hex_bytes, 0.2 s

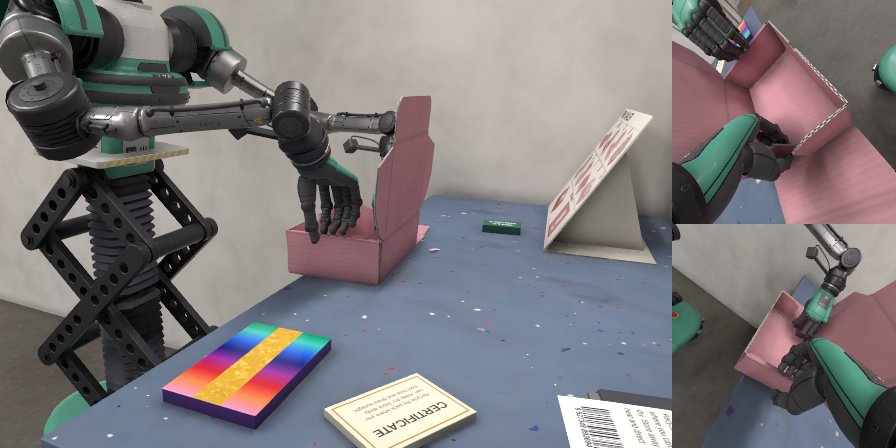R -21 223 814, 3 100 1, 44 -2 90, 27, tips 15 24 124, 21 66 124, 4 66 122, -12 70 122, -27 72 109. L 112 289 1026, 17 98 11, 33 -16 93, 14, tips 14 -42 122, 22 -58 124, 4 -84 123, -13 -89 121, -28 -74 109. Base. Camera 1089, 0 25 97, 100 -1 0

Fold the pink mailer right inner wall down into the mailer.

80180280D800800800A9B80080080080981980A7FD80D811800800800800800800800800800800800800FFB800800800800800800800800800800800800800800800800800800
